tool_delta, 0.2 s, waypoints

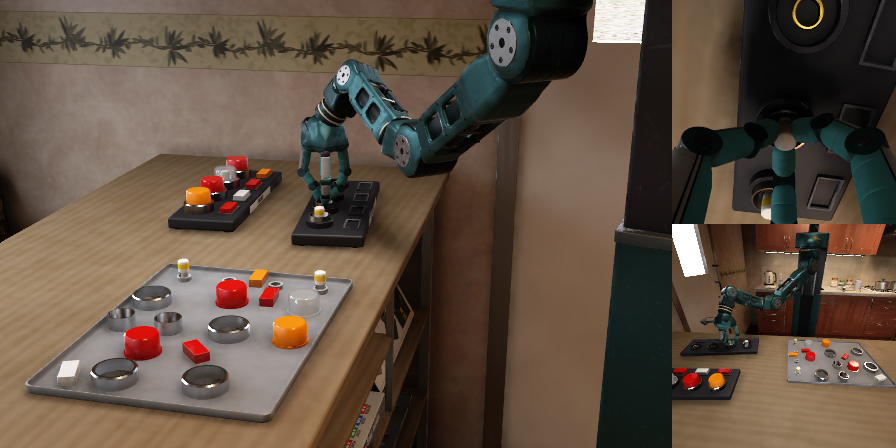R -24 505 1718, 0 100 0, 89 0 -46, 10, tips 0 -12 151, 13 7 151, -11 6 151. Base. Camera 1405, 0 31 95, 100 1 0

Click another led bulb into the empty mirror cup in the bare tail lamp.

R500500499500500500490t500509495i489494493m511494493 B500500500
